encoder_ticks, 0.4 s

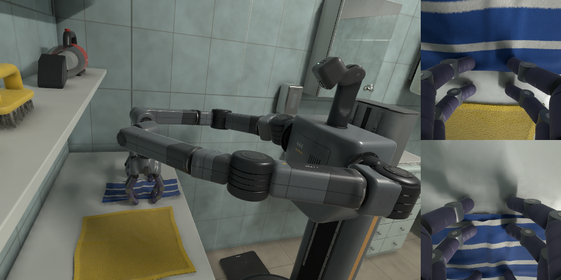R joints 68 66 -64 84 -99 95 15, 628 -398 880, 0 0 -100, -100 0 0, 45, tips 22 -32 176, 22 32 176, -22 32 175, -22 -32 176. L joints 91 -13 -97 40 -84 86 -127, 627 -241 880, 0 -1 -100, -100 0 0, 44, tips 22 31 176, 22 -32 176, -22 -32 176, -22 32 176. Torso joints 553. Camera 690 588 1445, -32 -88 -35, -95 30 11
2821,2803,1323,3003,920,3127,2220,45,22,-32,176,22,32,176,-22,32,175,-22,-32,176,3088,1895,946,2507,1097,3027,606,44,22,31,176,22,-32,176,-22,-32,176,-22,32,176,553

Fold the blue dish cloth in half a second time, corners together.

2820,2801,1322,3000,918,3125,2219,36,22,-27,176,22,27,176,-22,28,176,-22,-28,176,3085,1887,943,2493,1096,3031,600,37,22,28,176,22,-28,176,-22,-27,176,-22,27,176,553
